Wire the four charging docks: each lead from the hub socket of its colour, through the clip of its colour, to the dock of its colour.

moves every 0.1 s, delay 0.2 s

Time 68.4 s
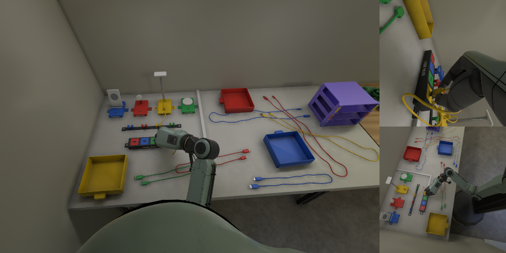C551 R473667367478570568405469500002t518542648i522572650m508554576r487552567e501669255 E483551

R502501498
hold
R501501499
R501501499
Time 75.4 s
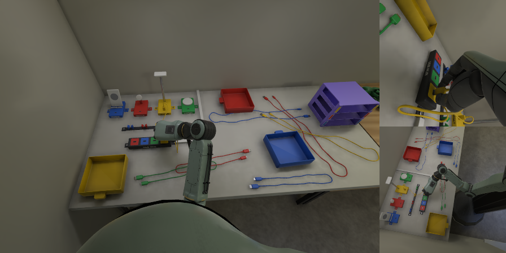C551 R472669369483586548402479503001t517543648i523572650m508554576r487552567e502666270 E483551

R499501498500505500500
R501502499500499500500
R502502500500493500500
R502502502500497500500
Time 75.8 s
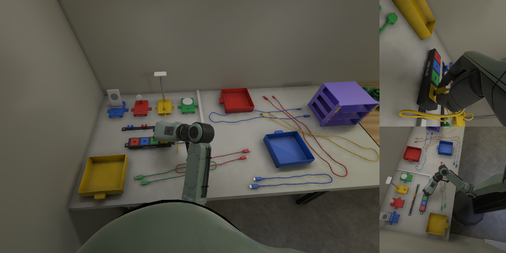C551 R472669368485586549403479507001t516543648i523572650m508554576r487552567e502666268 E483551

R501502502500503500500
R500502500499504499500
R499501500
hold
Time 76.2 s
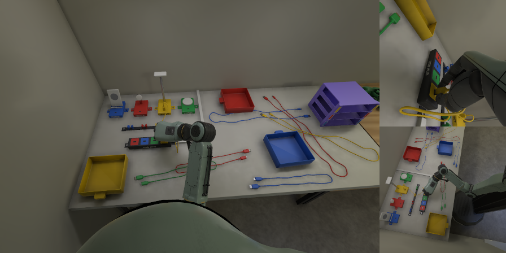C551 R473670368485586549403479507001t517543648i523573650m508554576r487552567e502666269 E483551

hold
hold
R500501501494499500500
R501501502488497501500
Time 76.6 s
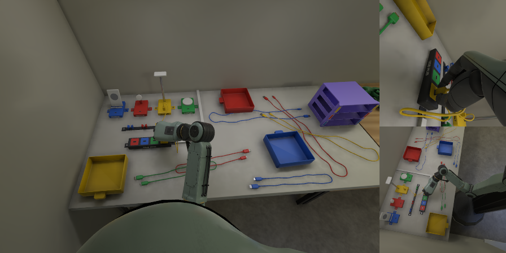C551 R472670368485586549402479507001t517543648i523573650m508554576r487552567e502666269 E483551

R501501504486497501500
R501500504486497501500
R500500503486497501500
R501500502487497501500
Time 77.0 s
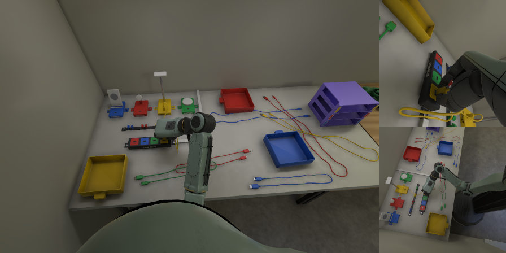C551 R473670369482594530402479507001t516544648i523572650m508554576r487552567e503663280 E483551

R500500501492498501500
hold
hold
R500501499
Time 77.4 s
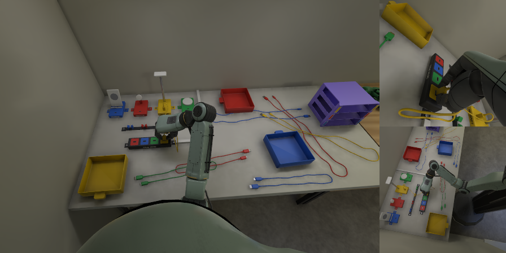C551 R473670369480596518403479507001t516544648i523573650m508554576r487552567e504660286 E483551

R500503499t506530488i504468486
R500503499500501500500t507532486i505466484
R500504499499502499500
R500505499499502499500
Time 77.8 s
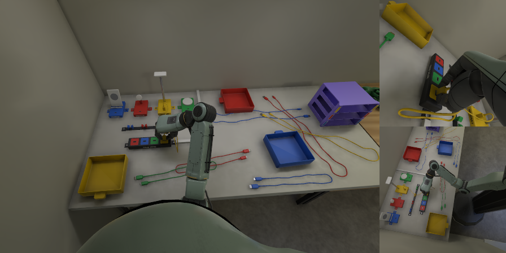C551 R473670369480596518403478508000t516544648i522573650m508554576r487552567e504660286 E483551

R501507499500502500500
R501508500
R501509500
R501511500
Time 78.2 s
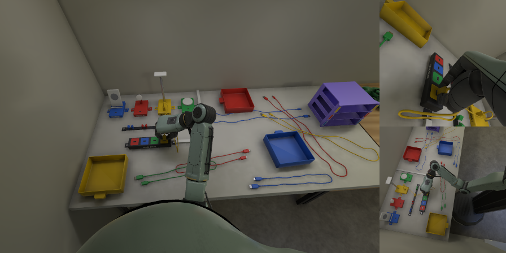C551 R473671369481596519403479510000t515545647i521573650m508554575r487552567e504661285 E483551

R500512500
hold
hold
R500509500
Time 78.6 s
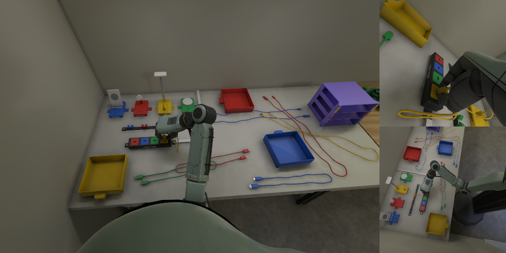C551 R473671370481596520403479510000t514546647i521574650m508554576r487552567e504661285 E483551

R500506500
R499503500
R499500500
R500500499
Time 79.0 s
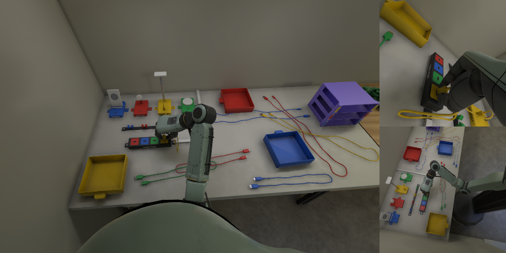C551 R473670369481596519403479510000t515545647i521573650m508554576r487552567e504661285 E483551

hold
hold
hold
Rt507521492i505474490m500500502r500499503
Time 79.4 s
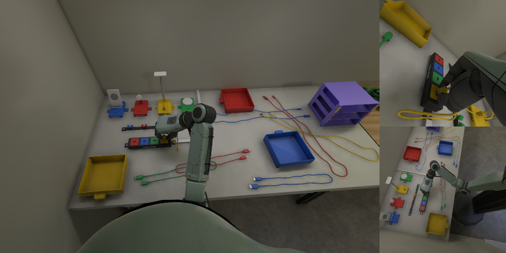C551 R473670369481596519403479510000t515545647i521573650m508554576r487552567e504661285 E483551

R500501500t505503499i501492497m500499505r500497507
Rt505489501i499505499m499499511r500499509
Rt504487502i498507500m499501510r500499507
Rt504487502i498506500m500498508r500499506
Rt504487502i499504500m500500508
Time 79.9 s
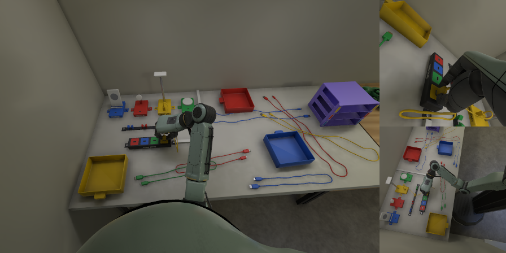C551 R473670369481596519403479510004t517542647i521576650m508552583r487550575e504661285 E483551

Rt503488502i499500500m500500506
Rt503488502i500499500m500501505
Rt503489502
Rt503489502
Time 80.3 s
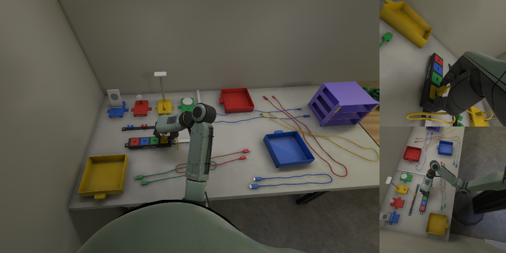C551 R473670369481596519403479510012t519536648i520581650m508552592r487548579e504661285 E483551

Rt503489502m499501501
hold
Rt503490502m499500500
Rm500500499
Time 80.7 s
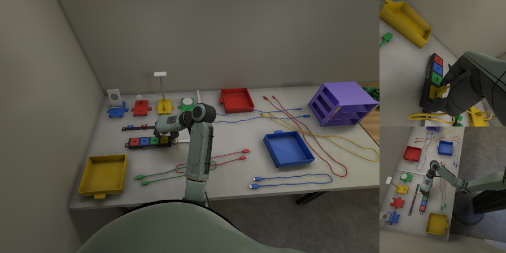C551 R473670369481596519403479510015t520533648i520580650m507553593r487548579e504661286 E483551

hold
Rm500500498
Ri500499500m500500498
Rm500500498
Rm500500498
R500504500500500500500t502492502
R499502500501498499500
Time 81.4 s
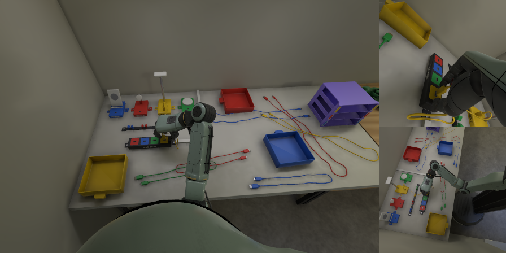C551 R473669369482597519403480510015t520532649i520580650m508553590r487548579e504661286 E483551

R499499500502497497500t502493502
R499496500502496495500
R498493500503495495500t500501500
R497491500504494495500t499506499
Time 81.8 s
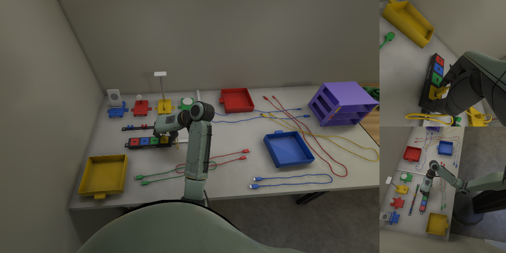C551 R472669369486597520401484505022t521525651i521579650m508553589r487548579e503660287 E483551

R497492499503494494500t498507498
R498492499503495494500
R498493500502496495500
R498495500502496497500
